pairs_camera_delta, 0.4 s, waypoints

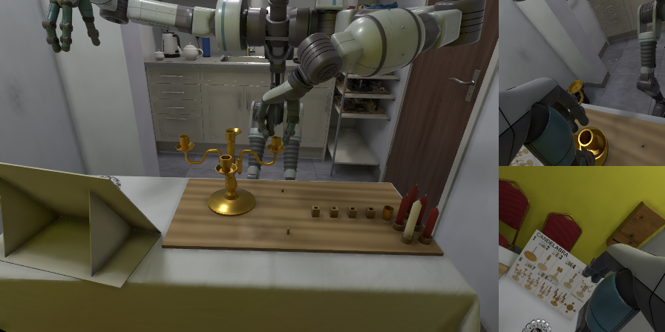R -470 -344 834, -1 89 46, -16 45 -88, 119, tips 21 -14 152, 30 130 154, 6 130 155. L 81 -92 864, -5 89 45, 72 34 -61, 42, tips 21 -28 153, 34 -90 155, 9 -89 154. Base. Camera 565, 1 -89 -46

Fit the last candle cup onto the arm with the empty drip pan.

R: position x=+0 y=-1 z=+0 index index_x=+0 index_y=+0 index_z=+0 middle middle_x=+0 middle_y=+0 middle_z=+0 | L: position x=+63 y=-17 z=-24 rotation rx=+0.4 ry=-10.1 rz=-5.1 grip=+3 thumb thumb_x=+0 thumb_y=+1 thumb_z=+0 index index_x=+0 index_y=+0 index_z=+0 middle middle_x=+0 middle_y=-1 middle_z=+0 | base forward=+0 left=+0 turn_left=+0.0
